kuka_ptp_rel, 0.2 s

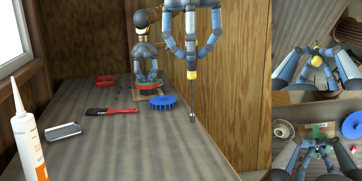R joints 63 66 -101 105 64 -86 12, 623 -317 1026, 0 0 -100, 83 56 0, 20, tips 0 -19 175, 20 -2 175, 0 20 176, -19 -1 175. L joints 55 100 -98 116 95 -78 127, 617 249 1250, 0 0 -100, -38 -92 0, 26, tips 0 23 177, 22 0 178, 1 -23 178, -21 0 178. Torso joints 565. Base. Camera 863 868 1383, -14 -94 -32, -98 18 -9

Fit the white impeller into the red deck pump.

R: PTP_REL {A1 -0.04, A2 0.48, A3 0.78, A4 0.66, A5 0.65, A6 -0.81, A7 0.28}
R: GRIP(19.3)
L: GRIP(11.5)
